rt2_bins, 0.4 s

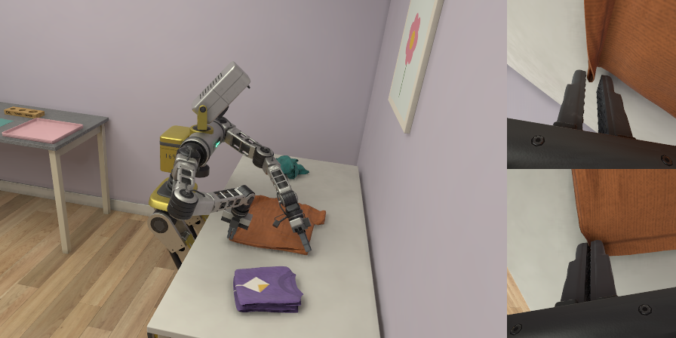R 250 -258 808, -23 9 -97, 97 -1 -23, 2. L 561 -255 808, 50 -50 -71, 15 85 -50, 13. Base. Camera 514 -1608 1735, -13 90 -41, 98 18 8

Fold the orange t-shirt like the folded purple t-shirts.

0 128 128 128 128 128 128 255 129 126 144 128 128 128 187 128 128 128
